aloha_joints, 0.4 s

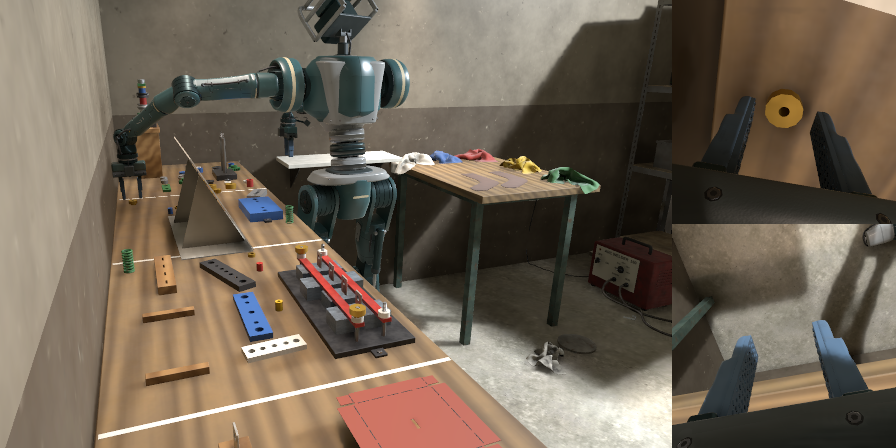R joints 70 6 -82 77 -110 91 165, 463 35 962, -1 0 -100, -100 9 1, 44. L joints 82 82 -128 50 123 -56 -48, 285 717 885, 0 0 -100, -9 -100 0, 44. Torso joints 497. Base. Camera -1637 885 1344, 85 -44 -30, -46 -89 1
[1.440, 1.429, -2.242, 0.866, 2.150, -0.980, -0.830, 0.40, 1.230, 0.103, -1.432, 1.349, -1.915, 1.593, 2.876, 0.40, 0.497, 0.000, 0.000, 0.000]

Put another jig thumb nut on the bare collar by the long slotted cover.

[1.257, 1.383, -2.128, 0.800, 2.221, -0.944, -0.873, 0.40, 1.229, 0.103, -1.432, 1.349, -1.915, 1.592, 2.876, 0.40, 0.497, 0.000, 0.000, 0.000]
